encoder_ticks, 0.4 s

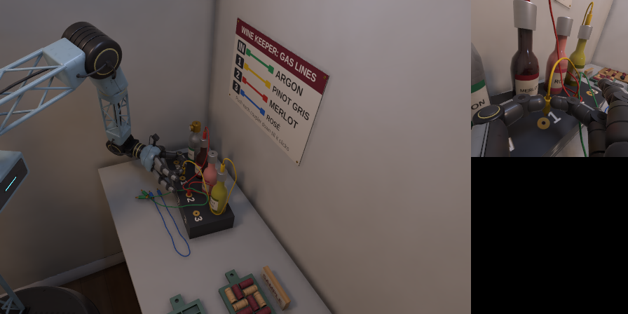R joints -51 69 15 101 75 -92 72, 595 452 124, 93 -32 -15, -31 -95 8, 6, tips 0 -19 158, 30 93 177, 0 11 161, -30 93 177. Torso joints 601. Base. Camera 677 -432 942, 10 76 -64, 99 -3 12
1472,2836,2218,3202,2897,999,2867,6,0,-19,158,30,93,177,0,11,161,-30,93,177,601,0,0,2048

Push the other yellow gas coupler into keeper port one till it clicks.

1467,2848,2217,3194,2896,993,2877,0,0,-11,153,30,94,176,0,0,155,-30,94,177,601,0,0,2048
